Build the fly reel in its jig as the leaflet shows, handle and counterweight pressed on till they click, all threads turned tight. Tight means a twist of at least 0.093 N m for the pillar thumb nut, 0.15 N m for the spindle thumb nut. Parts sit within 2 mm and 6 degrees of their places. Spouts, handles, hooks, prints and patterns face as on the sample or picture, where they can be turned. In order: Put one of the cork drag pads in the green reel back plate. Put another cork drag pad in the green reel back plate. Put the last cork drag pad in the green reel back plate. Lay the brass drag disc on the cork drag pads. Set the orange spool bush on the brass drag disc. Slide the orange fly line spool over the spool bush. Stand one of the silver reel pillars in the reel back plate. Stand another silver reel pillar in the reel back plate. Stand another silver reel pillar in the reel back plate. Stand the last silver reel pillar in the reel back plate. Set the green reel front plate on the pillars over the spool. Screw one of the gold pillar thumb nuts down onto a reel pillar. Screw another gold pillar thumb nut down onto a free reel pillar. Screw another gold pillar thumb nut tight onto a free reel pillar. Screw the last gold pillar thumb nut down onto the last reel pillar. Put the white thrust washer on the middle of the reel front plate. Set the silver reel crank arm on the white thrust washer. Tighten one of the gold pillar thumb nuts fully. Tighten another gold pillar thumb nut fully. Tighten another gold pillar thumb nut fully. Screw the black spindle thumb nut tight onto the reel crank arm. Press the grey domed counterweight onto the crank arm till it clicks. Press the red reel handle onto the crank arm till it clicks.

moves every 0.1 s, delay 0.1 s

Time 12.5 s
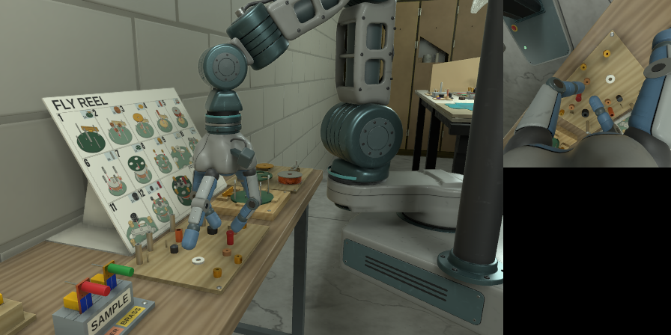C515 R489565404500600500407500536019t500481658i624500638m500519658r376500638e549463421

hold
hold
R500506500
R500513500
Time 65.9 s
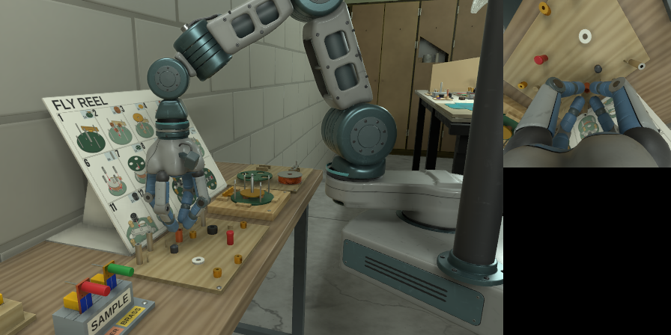C515 R465572417500600500404500528020t500481658i519500658m500520657r480500657e525468425

R500511501
R500505500
hold
hold
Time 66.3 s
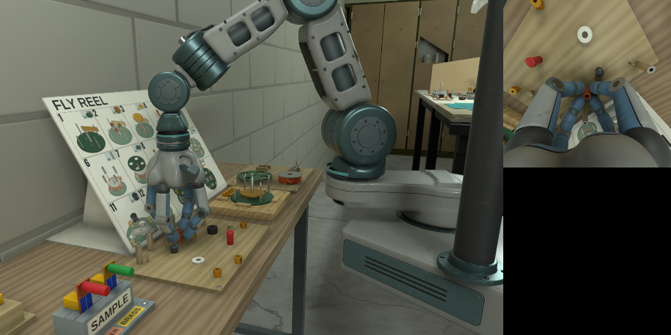C515 R465575417500600500404500528020t500481658i519500658m500520657r480500657e524469425

hold
Rt500505500i495500500m500496500r505500500
hold
Rt500505500i494500500m500495500
Rt500505500i494500500m500495500r505500500
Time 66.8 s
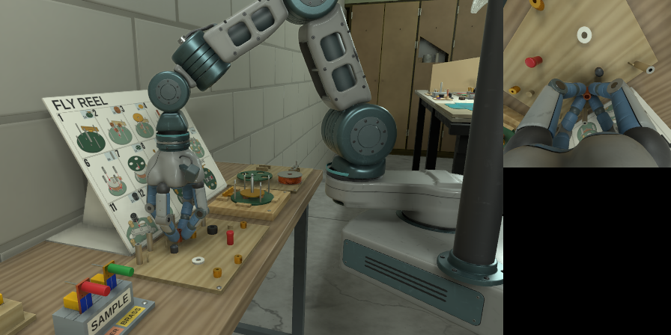C515 R465575417500600500404500528012t500485658i515500658m500516657r484500657e524469425

Rt500503500i497500500m500495500r503500500
Rt500505497i492500495m500493496r508500496
Rt500510493i484500489m500485490r516500490
Rt500515490i477500485m500478485r523500485
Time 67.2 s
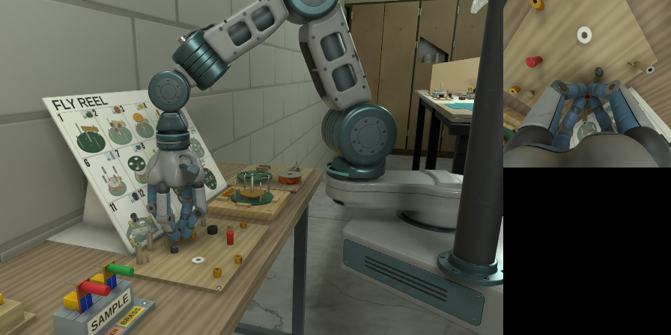C515 R465575417500600500404500528008t500487657i513500657m500514657r486500657e524469425

Rt500514492m500479487r521500487
R501495500t500513493i479500487m500480488
R501489501
R503478504
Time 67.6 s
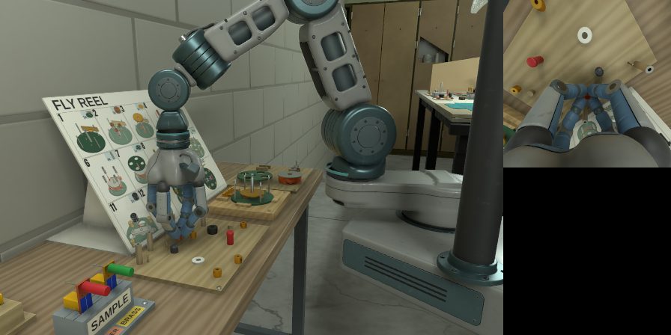C515 R465573418500600500404500528007t500488656i513500657m500514656r487500657e525468425

R506469509
R512465519
R518467529
R522474536
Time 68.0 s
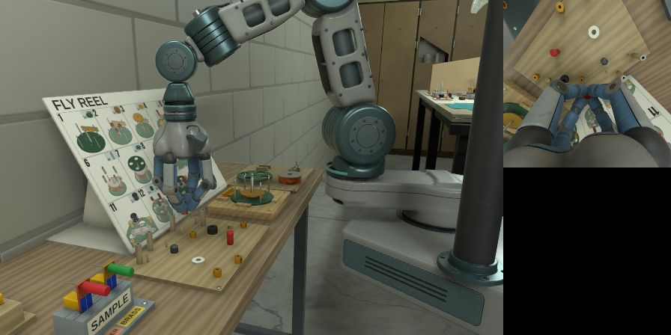C515 R470559425499600500404499529007t500488656i513500657m500514656r487500657e536465429

R525481539500499499500
R526487540
R527492542
R527496543
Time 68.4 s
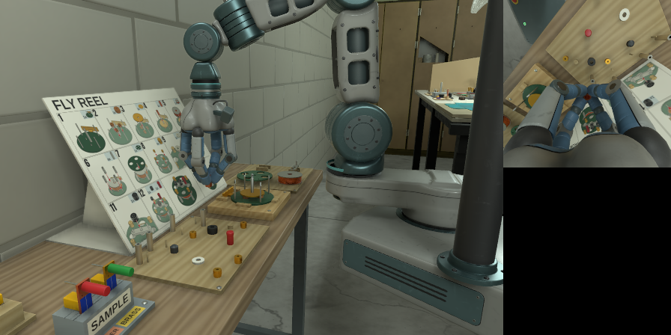C515 R481553442500600499404500528007t500488656i513500657m500514656r487500657e549463436

R527499543501499500500
R527500542
R527500542
R526500540500500499500
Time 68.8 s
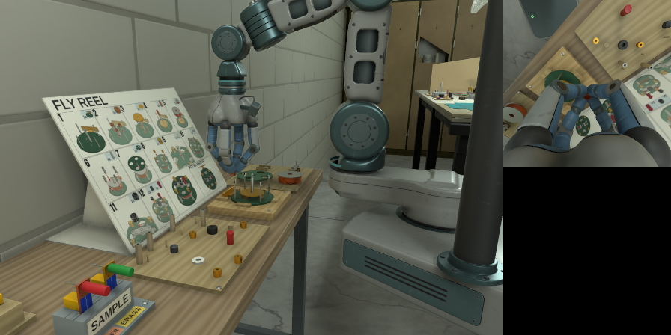C515 R492552460499600500404499527007t500488656i513500657m500514656r487500657e558463441

R523500535500499499500
R517500526
R511500517
R505500508
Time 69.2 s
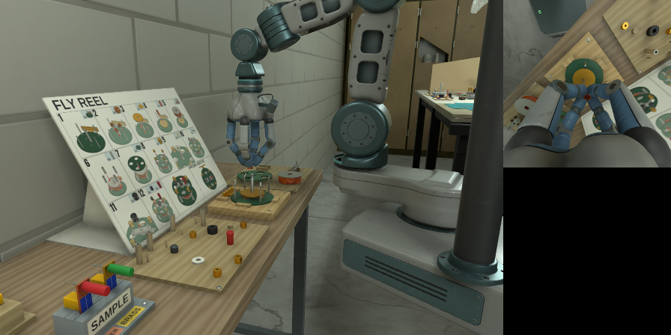C515 R500553472500600500403500526007t500488656i513500657m500514656r487500657e563463444

hold
hold
hold
R500504500
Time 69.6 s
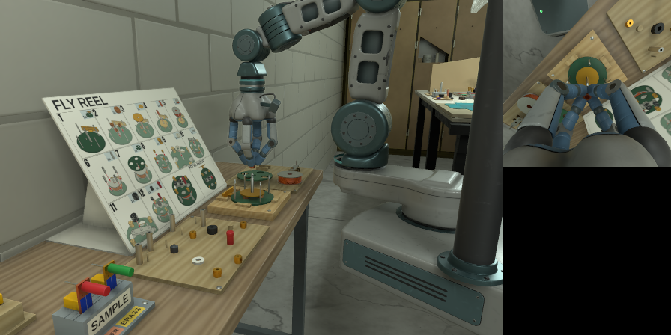C515 R500553472500600500403500526007t500488656i513500657m500514656r487500657e563463444

R500509500
R500513500
R500514500
R501511500
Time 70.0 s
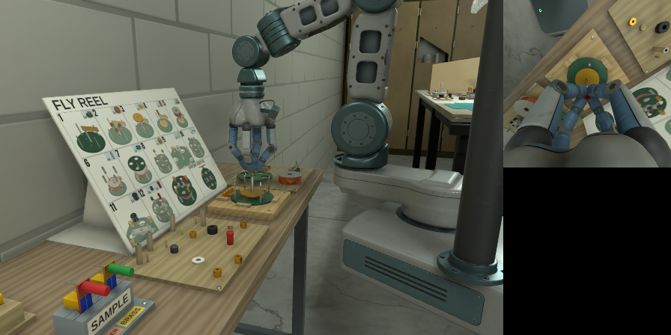C515 R500557472500600500403500526007t500488656i513500657m500514656r487500657e561463445

R500507500
R500504500
hold
hold
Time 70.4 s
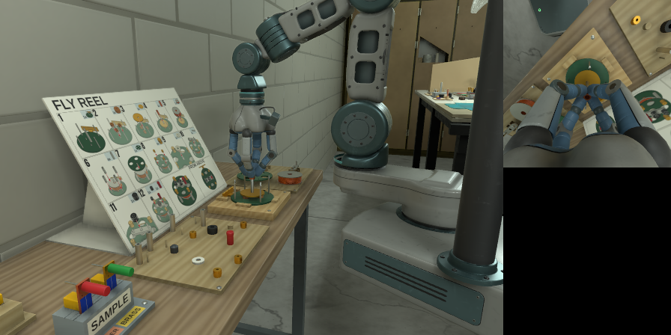C515 R500560472500600500403500526007t500488656i513500657m500514656r487500657e560463446

hold
R500505500
R500511500
R500517500
R500519500
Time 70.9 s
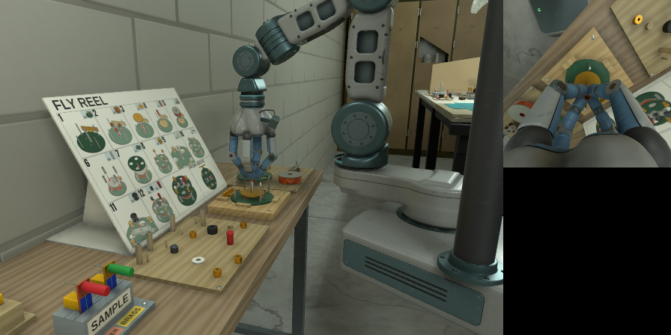C515 R500563472500600500403500526007t500488656i513500657m500514656r487500657e558463447

R500516500
R500510500
R501505500
hold
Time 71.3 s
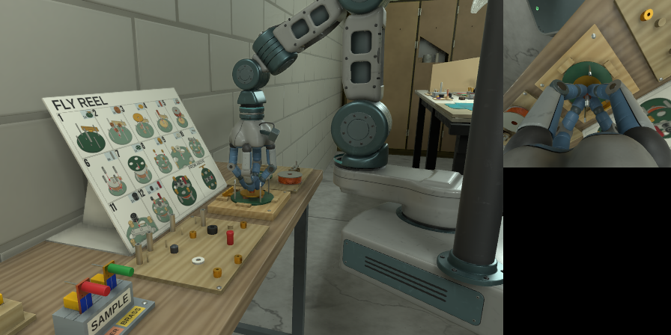C515 R500568472500600500403500526007t500488656i513500657m500514656r487500657e555463448

Rt500512494i479500488r521500487
hold
Rt500509495i484500491m500484491r516500490
Rt500503498i494500497m500495497r506500497
Rt500499500i501500500m500501500r499500500
Rt500497500i503500500m500503500r497500500
Rt500496500i505500500m500505500r495500500
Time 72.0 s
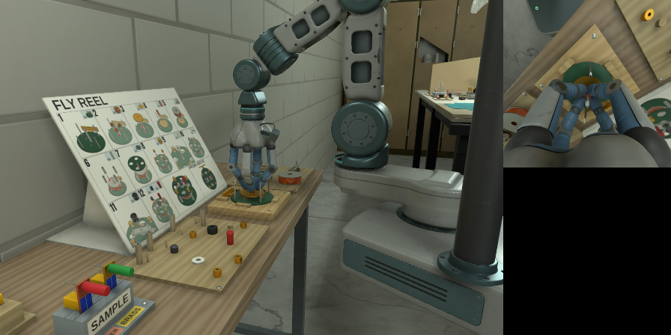C515 R501568472500600500403500526011t500486657i515500657m500516657r485500657e555463448

hold
Rt500497500m500502500
Rt500497500i502500500
R500499500t500497501m500501501r499500501
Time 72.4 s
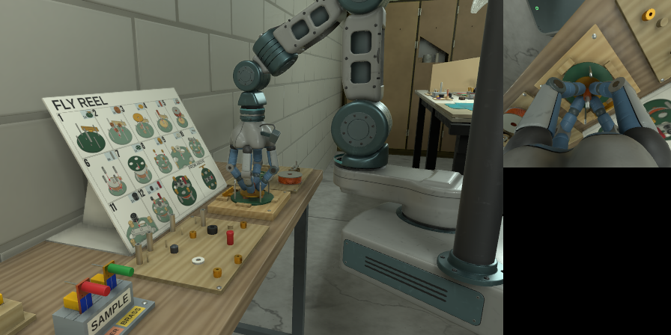C515 R501569472500600500403500526018t500482656i518500657m500519656r481500657e555463448

R500496500i502500501r499500501
R500491500
R500485500i501500500r499500500
R500481500
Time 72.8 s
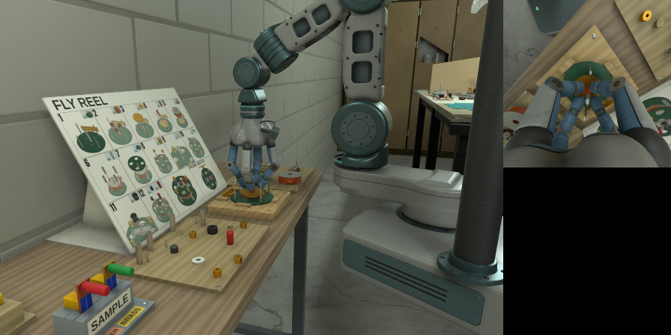C515 R500565472500600500403500526021t500480657i520500658m500520657r480500658e557463447

R500483500
R500488500
R500494500
hold
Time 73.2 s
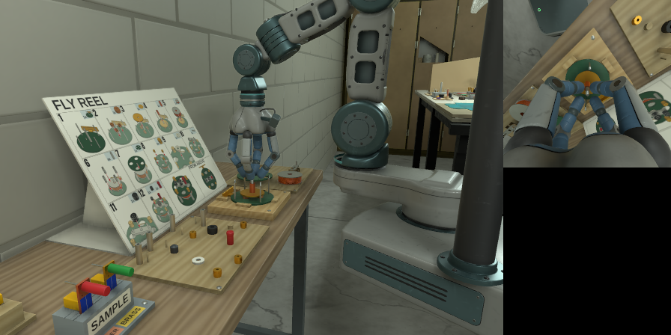C515 R501560472500600500403500526021t500480657i520500657m500520657r480500657e560463446

hold
hold
R503494504500502500500t500488500i512500500m500512500r488500500
R506488510500504500500t500476500i524500500m500524500r476500500
R513487522500509500500t500471500i531500500m500531500r469500500
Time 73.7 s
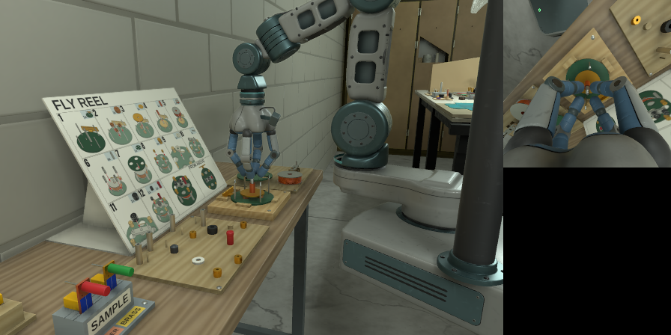C515 R501558473500600500404500528032t500474658i525500657m500525658r475500658e562463445

R520491533500514500500t500478500
R524495540500518500500
R525498542500519500500
R525500543500519500500
